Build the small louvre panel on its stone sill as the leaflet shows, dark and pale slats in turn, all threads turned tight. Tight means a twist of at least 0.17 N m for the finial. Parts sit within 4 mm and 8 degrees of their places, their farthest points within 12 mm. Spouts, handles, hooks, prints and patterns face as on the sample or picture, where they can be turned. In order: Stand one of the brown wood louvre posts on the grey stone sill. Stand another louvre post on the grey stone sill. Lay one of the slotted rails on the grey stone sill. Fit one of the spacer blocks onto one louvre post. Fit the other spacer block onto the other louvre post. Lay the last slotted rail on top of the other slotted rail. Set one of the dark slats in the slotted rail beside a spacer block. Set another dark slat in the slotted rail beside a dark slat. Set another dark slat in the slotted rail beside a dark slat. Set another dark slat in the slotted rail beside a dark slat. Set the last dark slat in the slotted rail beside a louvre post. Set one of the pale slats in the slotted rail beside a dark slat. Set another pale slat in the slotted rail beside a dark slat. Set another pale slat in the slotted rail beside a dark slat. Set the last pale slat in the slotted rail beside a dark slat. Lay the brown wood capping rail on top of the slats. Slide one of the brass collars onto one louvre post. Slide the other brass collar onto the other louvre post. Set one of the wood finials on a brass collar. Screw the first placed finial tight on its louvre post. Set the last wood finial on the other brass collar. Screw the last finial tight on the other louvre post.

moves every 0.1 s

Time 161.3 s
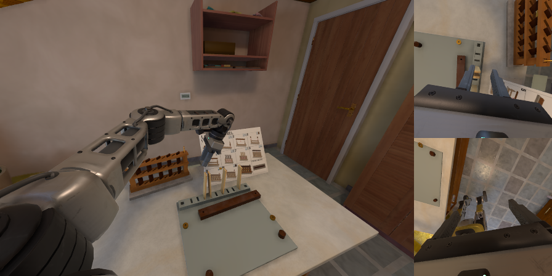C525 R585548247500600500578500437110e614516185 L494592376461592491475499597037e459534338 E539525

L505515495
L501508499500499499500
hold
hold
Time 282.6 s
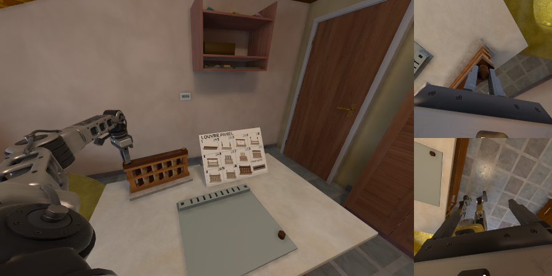C525 R585549247500600500578500437110e614516185 L401598389500600500425500566023e405544317 E539525

L500500500500550500500
L500501500500555500500
L500501500500556500500
L500501500500557500500
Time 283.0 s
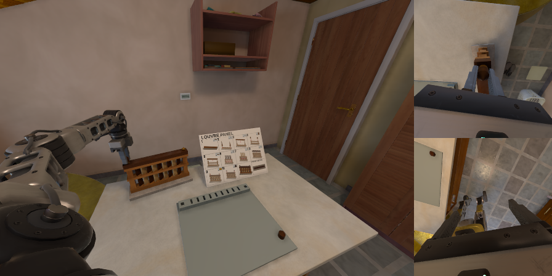C525 R585549247500600500578500437110e614516185 L401598389500600500494500600023e405544317 E539525

L500501500500557500500
L500501500500557500500
L500501500500557500500
L500501500500557500500
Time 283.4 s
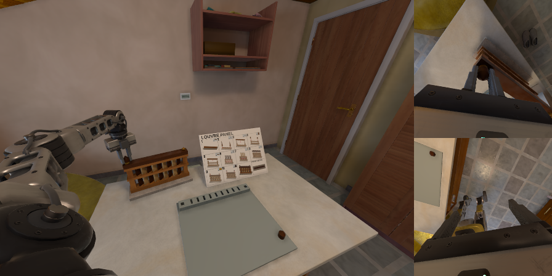C525 R585549247500600500578500437110e614516185 L401598389500600500571500571023e405544317 E539525

L500501500500557500500
L500501500500557500500
L500501500500557500500
L500501500500557500500
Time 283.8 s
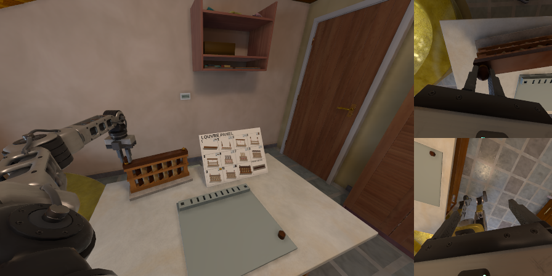C525 R585549247500600500578500437110e614516185 L401598389499600500600501495023e405544317 E539525

L500501500500557500500
L500501501499557500500
L500501501499557500500
L500501500500556500500
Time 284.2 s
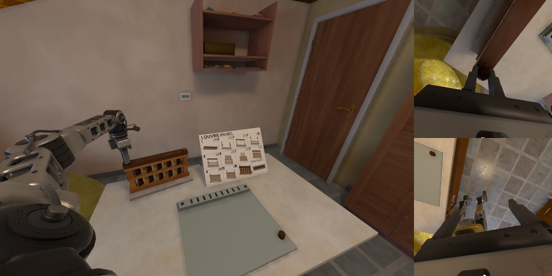C525 R585549247500600500578500437110e614516185 L401598389500600500563500422023e405544317 E539525

L500501500500557500500
L500501500500557500500
L500501500499557500500
L500501500499557500500
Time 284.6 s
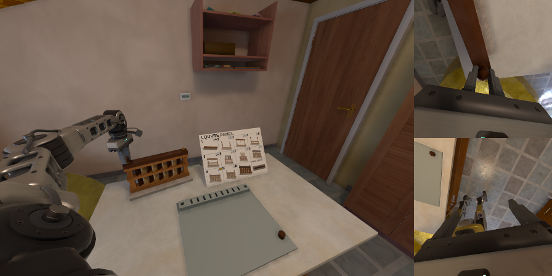C525 R585549247500600500578500437110e614516185 L401598389500600500484500401023e405544317 E539525

L500501500500557500500
L500501500500556500500
L500501500499552500500
L500501500499545500500
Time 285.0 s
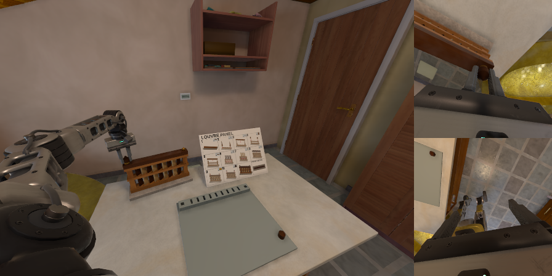C525 R585549247500600500578500437110e614516185 L401598389500600500424500435023e405544317 E539525

L500501500500527500500
hold
hold
L500501500500500500511
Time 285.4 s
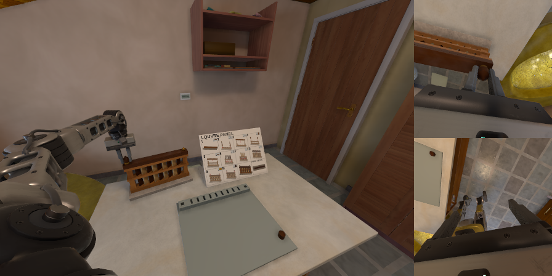C525 R585549247500600500578500437110e614516185 L401598389500600500411500455023e405544317 E539525

hold
hold
hold
hold
L500500500500488500500
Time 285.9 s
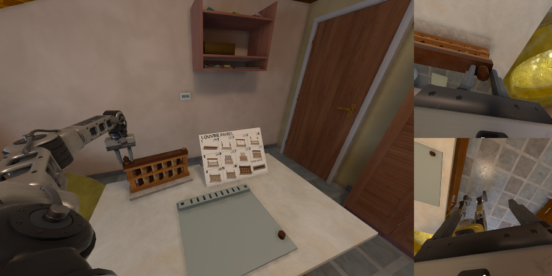C525 R585549247500600500578500437110e614516185 L401598389500600500411500455034e405544317 E539525

L500500500500469500500
L500500500500454500500
L500500500500447500500
L500500500500444500500
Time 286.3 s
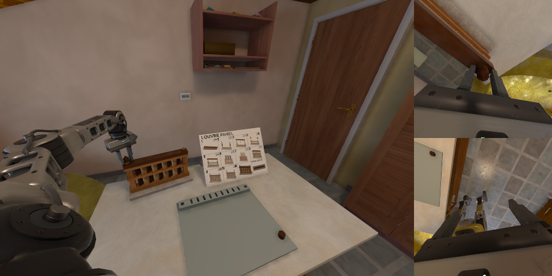C525 R585549247500600500578500437110e614516185 L401598389500600500443500418034e405544317 E539525

L500500500500443500500
L500500500500443500500
L500500500500443500500
L500500500500443500500
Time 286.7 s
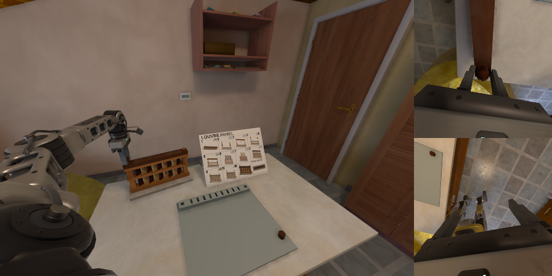C525 R585549247500600500578500437110e614516185 L401598389500600500533500405034e405544317 E539525

L500500500500443500500
L500500500500443500500
L500500500500443500500
L500500500501443500500
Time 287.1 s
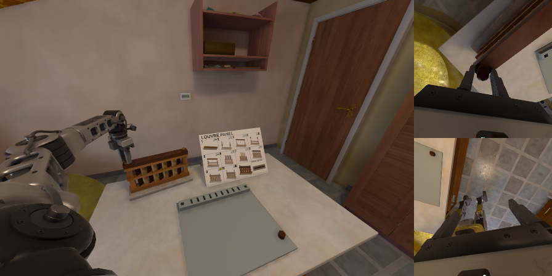C525 R585549247500600500578500437110e614516185 L401598389500600500592500461034e405544317 E539525

L500500500501444500500
L500500500500444500500
L500500500500443500500
L500500500500443500500
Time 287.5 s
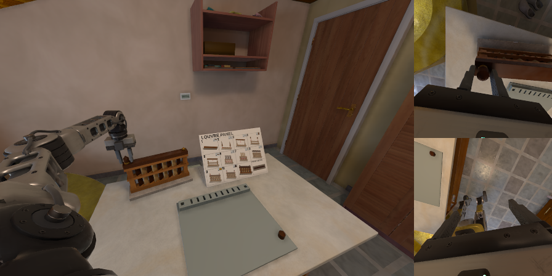C525 R585549247500600500578500437110e614516185 L401598389500600500595500532034e405544317 E539525

L500499500500443500500
L500500500500443500500
L500500500500443500500
L500500500500443500500
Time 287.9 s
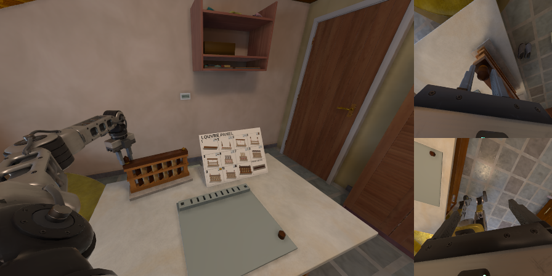C525 R585549247500600500578500437110e614516185 L401598389500600500529500596034e405544317 E539525

L500500500500443500500
L500500500500443500500
L500500500500443500500
L500500500500446500500
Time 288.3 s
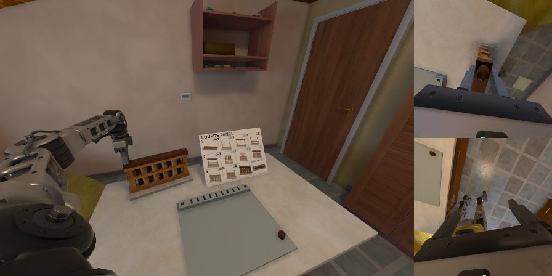C525 R585549247500600500578500437110e614516185 L401598389500600500448500586034e405544317 E539525

L500501500500450500500
L500501500500464500500
L500500500500483500500
hold
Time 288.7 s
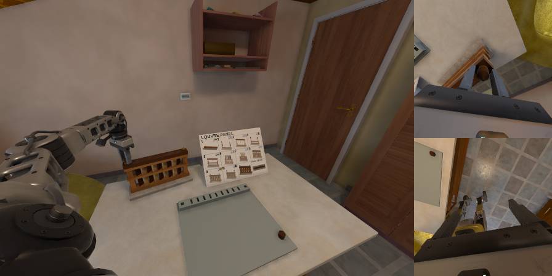C525 R585549247500600500578500437110e614516185 L401598389499600500412500548034e405544317 E539525

L501500500500500500484
hold
L500500500
hold
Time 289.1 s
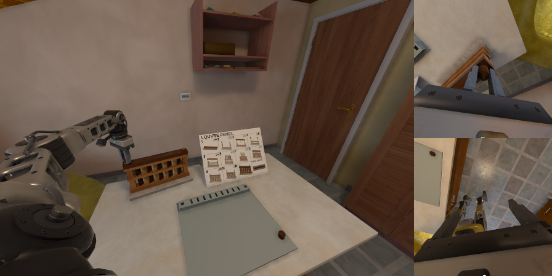C525 R585549247500600500578500437110e614516185 L401598389499600500412499548023e405544317 E539525

hold
L500500500500512500492
L500500500500531500500
L500500500500546500500
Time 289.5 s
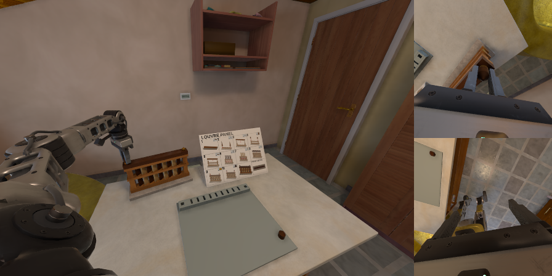C525 R585549247500600500578500437110e614516185 L401598389500600500424500565023e405544317 E539525

L500500500500553500500
L500500500500556500500
L500500500500557500500
L500500500500557500500
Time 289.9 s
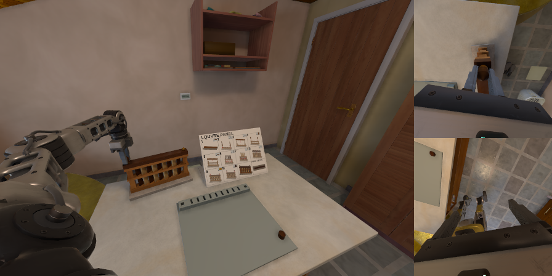C525 R585549247500600500578500437110e614516185 L401598389500600500484500599023e405544317 E539525

L500500500500558500500
L500500500500558500500
L500500500500558500500
L500500500500558500500
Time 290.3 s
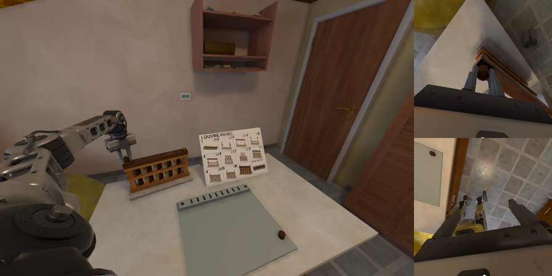C525 R585549247500600500578500437110e614516185 L401598389500600500569500572024e405544317 E539525

L501500500500559500500
L501500500500560500500
L501500500500559500500
L501501500500559500500
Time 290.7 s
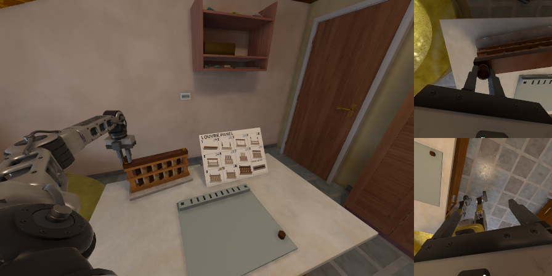C525 R585549247500600500578500437110e614516185 L401598389500600500600500507024e405544317 E539525

L501501501500559500500
L502501501500560500500
L502501500500559500500
L501501500500559500500
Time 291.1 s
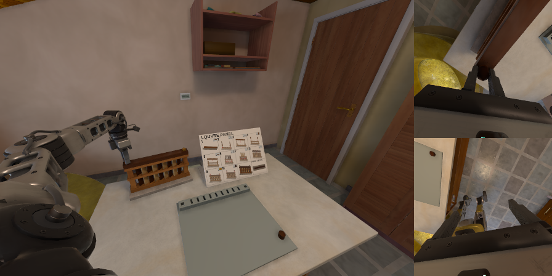C525 R585549247500600500578500437110e614516185 L401598389500600500565501424024e405544317 E539525

L500501500500559500500
L501500500499560500500
L501500499499560500500
L501501499499559500500
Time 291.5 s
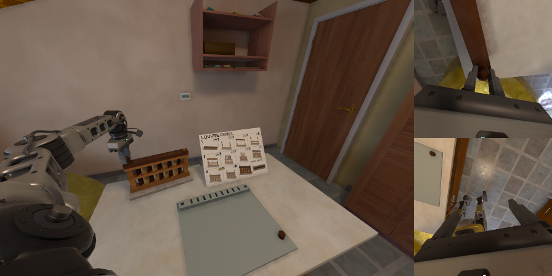C525 R585549247500600500578500437110e614516185 L401598389500600501486500401024e405544317 E539525

L500501499499558500500
L500501500499557500500
L499501499499553500500
L500501499499538500500
